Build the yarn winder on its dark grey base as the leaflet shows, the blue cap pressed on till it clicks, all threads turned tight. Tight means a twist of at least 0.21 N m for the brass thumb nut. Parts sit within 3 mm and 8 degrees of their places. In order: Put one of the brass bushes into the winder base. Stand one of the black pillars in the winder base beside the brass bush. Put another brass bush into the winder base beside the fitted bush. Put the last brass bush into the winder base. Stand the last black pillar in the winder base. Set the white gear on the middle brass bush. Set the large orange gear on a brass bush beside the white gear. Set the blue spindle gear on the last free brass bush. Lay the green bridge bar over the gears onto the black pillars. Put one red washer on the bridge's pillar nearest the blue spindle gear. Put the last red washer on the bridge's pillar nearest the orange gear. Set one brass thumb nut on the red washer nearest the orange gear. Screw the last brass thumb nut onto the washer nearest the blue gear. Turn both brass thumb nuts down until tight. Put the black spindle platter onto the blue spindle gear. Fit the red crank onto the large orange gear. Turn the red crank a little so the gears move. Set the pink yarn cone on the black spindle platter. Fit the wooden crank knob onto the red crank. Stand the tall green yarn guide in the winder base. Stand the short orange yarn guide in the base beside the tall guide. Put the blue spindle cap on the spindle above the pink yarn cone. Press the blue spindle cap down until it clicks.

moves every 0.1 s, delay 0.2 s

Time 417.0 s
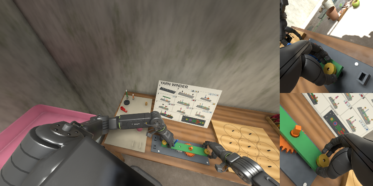C546 R599660284500600500500500600033t513517604i520562605m505562605r492534555l482533550e616586194 L538660296500600500419500558033t513484605i519439605m505438605r492466555l482467550e448616304

Rt500503500i500498500m500498500
Rt500505500i500496500m500496500
Rm500496500
Rt500499500i500496500m500496500
Ri500496500m500496500
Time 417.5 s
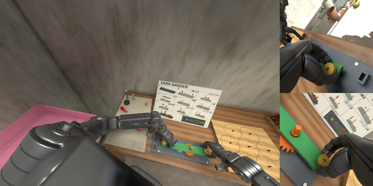C546 R599660284500600500500500600027t513519605i520559605m505559605r492534555l482533550e616586194 L538660296500600500419500558033t513484605i519439605m505438605r492466555l482467550e447616304

Ri500496500m500496500
Ri499500500m500498500
Rt501513497i499495499m500495498r500500499l500500499
Rt502526492i498489496m499490495r500500497l500500498
Rt502529489i498487495m499487494l501500498
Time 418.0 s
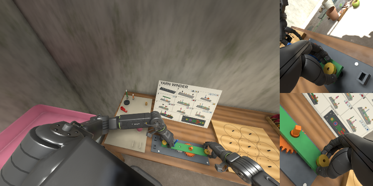C546 R599660284500600500500500600025t513519604i520556605m505556605r492534555l482533550e616586194 L538660296500600500419500558033t513484605i519439605m505438605r492466555l482467550e448616304

R500499499500501500500t502527490l501501498 Lt500497499
R500498501500506500500t502524492i499488496m500489495r500500498l501501498
R500498502500511500500t501522493i499488497m500489496r500500498
R500499502501515500500t501524492r500500498l500500498
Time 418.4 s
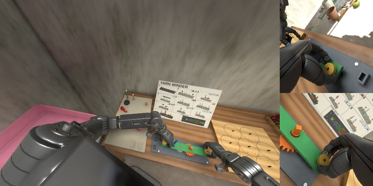C546 R599660284500600500501500600022t513521604i520556605m505555604r492534552l482534547e616586194 L538660296500600500419500558033t513484604i519439605m505438605r492466555l482467550e448616304

R500499501501517500500t502528490i498487496m500488495r500500498l500500498
R500499501501518500500t504531487i498486495m500486494r500500498
R500499501500519500500t506533486r500500498l500500498
R500499501500519500500i497486495r500501498
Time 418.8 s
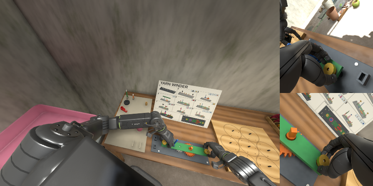C546 R599660284500600500518500598021t510521604i521554605m506555605r492534550l482534545e614589193 L539660296500600500419500558033t513484604i519439605m505438605r492466555l482467550e448616304

R500499501500519499500m498485493l500501498
R501499500500518499500 Lt499496500
R501499500500518499500t511533486r500501499
R502499500500515500500
